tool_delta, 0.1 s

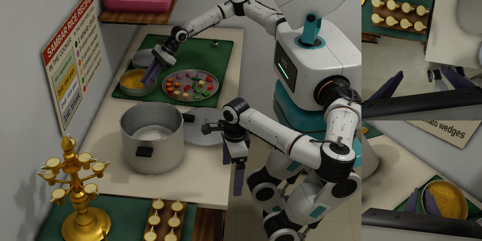R -185 1111 1678, -60 73 -31, -46 0 89, 24. L 135 1032 1016, 0 100 0, -16 0 99, 128. Base. Camera 1190, -2 62 78, 100 3 0

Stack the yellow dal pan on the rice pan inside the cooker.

R498504502500500500500 L500500500 B500500500
